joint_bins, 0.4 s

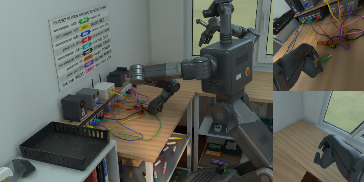R joints 84 77 -51 138 -115 107 -65, 398 -337 326, 35 21 -91, 52 -85 0, 6, tips 18 32 107, 18 63 107, 7 44 74, -10 40 66, -21 39 59. L joints 87 30 -122 121 -133 99 -9, 383 179 12, 15 -7 -99, -41 -91 0, 6, tips 18 -32 106, 18 -63 108, 6 -43 74, -10 -40 66, -21 -39 59. Torso joints 252. Base. Camera -786 1531 907, 65 -66 -38, -73 -68 -6

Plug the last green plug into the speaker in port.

128 128 128 128 128 128 128 16 128 128 128 128 128 128 128 128 128 128 128 128 128 128 128 123 125 126 120 123 123 128 18 128 128 128 128 128 128 128 128 128 128 128 128 128 128 128 128 128 128 128
